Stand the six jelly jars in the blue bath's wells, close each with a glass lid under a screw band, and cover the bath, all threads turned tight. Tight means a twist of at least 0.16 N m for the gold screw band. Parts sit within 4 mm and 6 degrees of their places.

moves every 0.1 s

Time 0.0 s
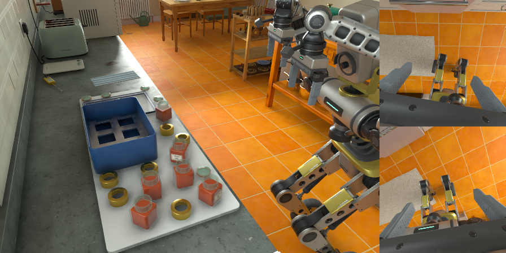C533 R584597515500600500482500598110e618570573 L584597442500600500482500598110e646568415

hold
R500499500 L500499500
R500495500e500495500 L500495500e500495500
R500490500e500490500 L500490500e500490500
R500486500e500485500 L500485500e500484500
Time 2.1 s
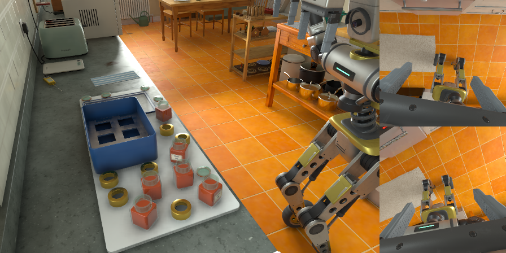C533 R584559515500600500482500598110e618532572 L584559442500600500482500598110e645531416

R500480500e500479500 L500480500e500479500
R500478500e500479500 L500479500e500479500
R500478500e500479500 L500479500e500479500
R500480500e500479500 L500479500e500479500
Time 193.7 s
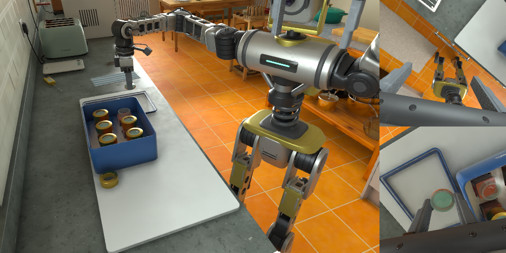C533 R441619506500600500518500402042e490569557 L553536374500600500425500567110e618507390

R496495452500482500500
R496499454500482500500
R497504456500482500500
R498509464500483500500
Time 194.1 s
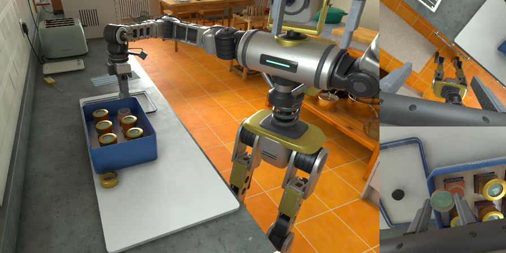C533 R440618484500600501547500412042e477573545 L553536374500600500425500567110e618507390

R498513477500486500500
R499512489499491500500
R499506496499496500500
R500501500
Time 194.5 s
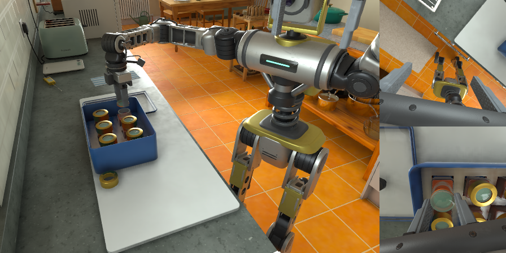C533 R439622478500600500559500419042e473575541 L553536374500600500425500567110e618507390

hold
hold
R500509501
R500517501
R501517501
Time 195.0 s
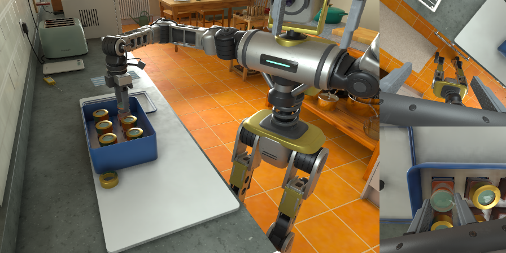C533 R439625478500600500559500419042e474575541 L553536374500600500425500567110e618507390

R501512500
R500508500500500501500
R500506500
hold
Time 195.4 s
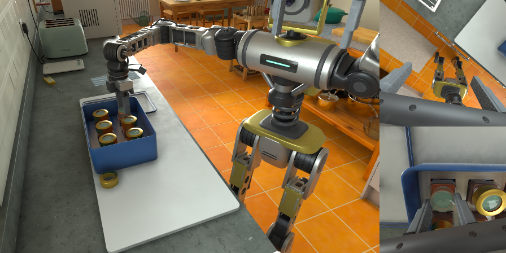C533 R439630478499600500559500419042e474575541 L553536374500600500425500567110e618507390

hold
hold
R500502500500500500521
hold
hold
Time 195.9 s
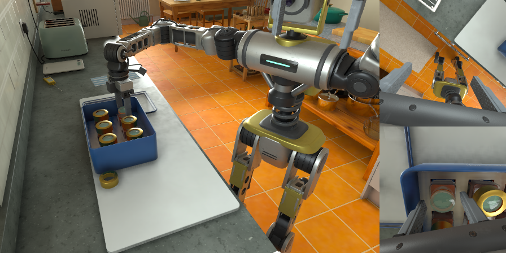C533 R439630478500600500559500419063e474575541 L553536374500600500425500567110e618507390

hold
R500494498
R500486495
R500478486500497499500
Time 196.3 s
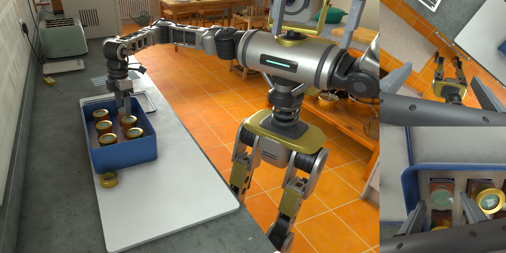C533 R439627477499600500559500420063e473575541 L553536374500600500425500567110e618507390

R500474475501491498500
R501475464502486498500e479503465
R501480458503484498500e478499458
R501484456503483498500e481499455
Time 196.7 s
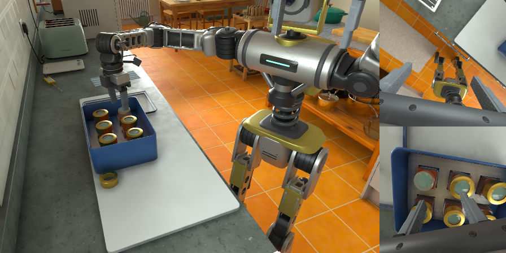C533 R440617463502600503572500431063e466576527 L553536374500600500425500567110e618507390

R501486456503482498500e484501453
R501489455503482498500e487499451
R501491455503483498500e490491452
R501493454503483498500e495482452 Le501499500
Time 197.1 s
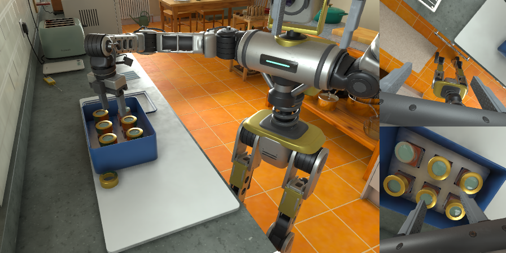C533 R440612444504600508588500452063e460575506 L553536374500600500425500567110e618507390

R500494454503482498500e499478452
R500498455503482499500e502485450
R500502455503483500500e506492449
R500509456503483500500
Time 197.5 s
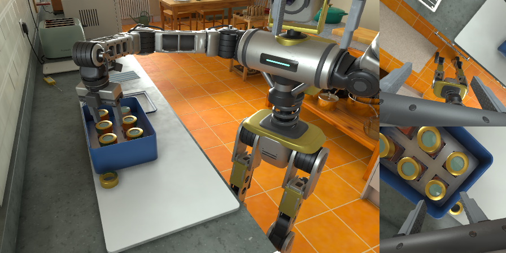C533 R440611425503599514597500476063e461568485 L553536374500600500425500567110e618507390

R500516458503483500500
R500525463503482500500
R499534470503482500500
R499539478503483500500
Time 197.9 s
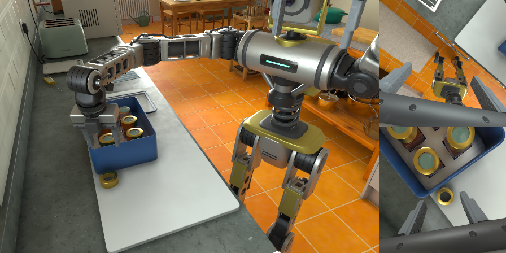C533 R440621409500598520600500502063e467571466 L553536374500600500425500567110e618507390

R499541486503483501500
R499537493503484501500
R498529497502486501500
R499518499501491500500
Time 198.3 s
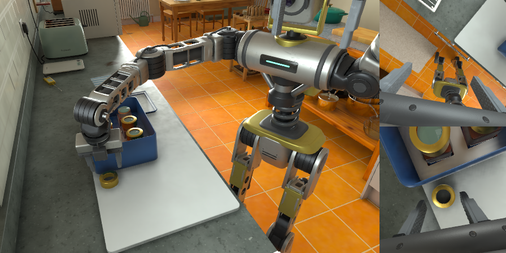C533 R440636405494597523597500525063e471578459 L553536374500600500425500567110e618507390

hold
R500501500500499500500
hold
R500500500
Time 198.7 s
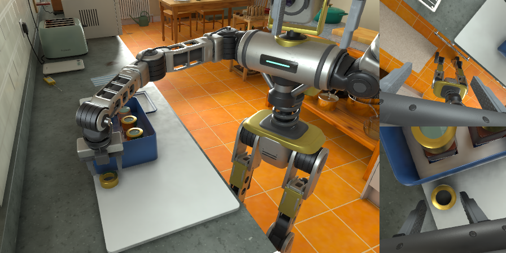C533 R440638405493597523596500529063e471579459 L553536374500600500425500567110e618507390

R500506500
R500517500
R500523500
R500520500
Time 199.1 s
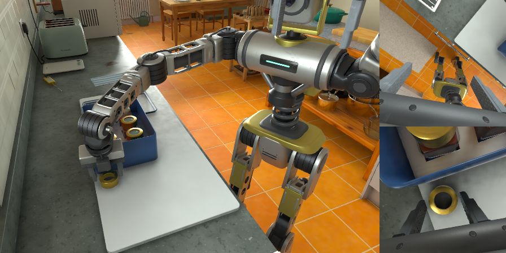C533 R440645405493597523596500529063e471581458 L553536374500600500425500567110e618507390

R500513500
R500507500
R500504500
hold
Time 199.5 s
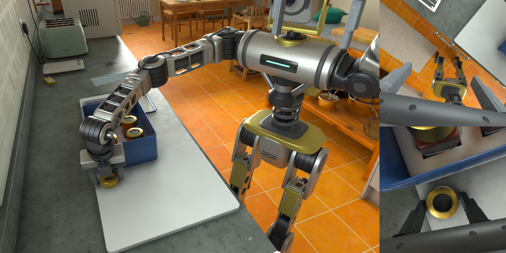C533 R440648405493597523596500529063e472583458 L553536374500600500425500567110e618507390

hold
hold
R500500500500500500460
R500500500500500500460
R500500500500500500460
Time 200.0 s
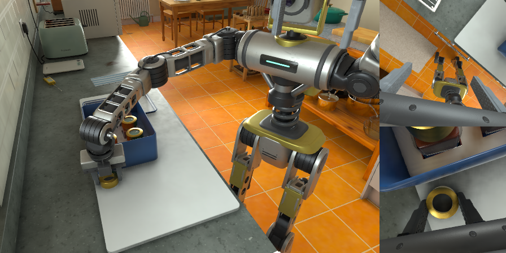C533 R440648405493597523596500529053e472583458 L553536374500600500425500567110e618507390

R500500499500500500490
R500494500500500500490
R500483500500500500490
R499467500500497500500
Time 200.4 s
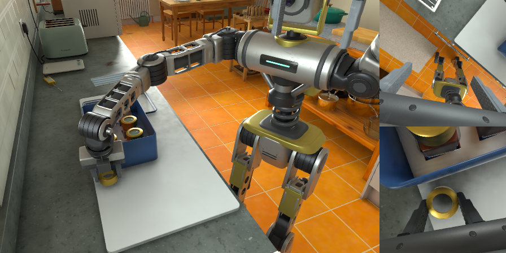C533 R440645405493597523596500529053e472582458 L553536374500600500425500567110e618507390

R500453500500491500500
R500446504500486500500
R499445509500484500500
R499449519501482500500
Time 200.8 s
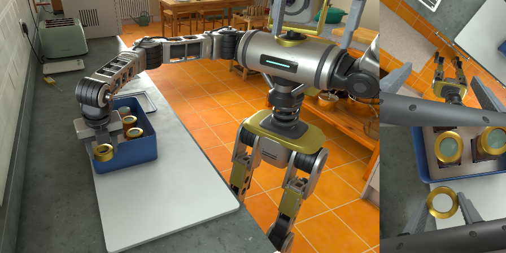C533 R439621407488597521588501548053e468571464 L553536374500600500425500567110e618507390

R500456530501482500500
R499468542500482499500
R499483550500482499500
R499496555501482499500
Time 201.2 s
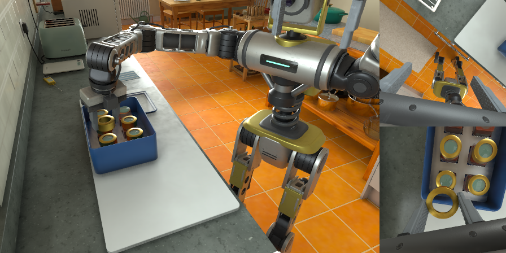C533 R439610423483597517574501568053e462565484 L553536374500600500425500567110e618507390

R500504556501482500500
R500508556500482500500
R500510555500482499500
R500510555501482499500
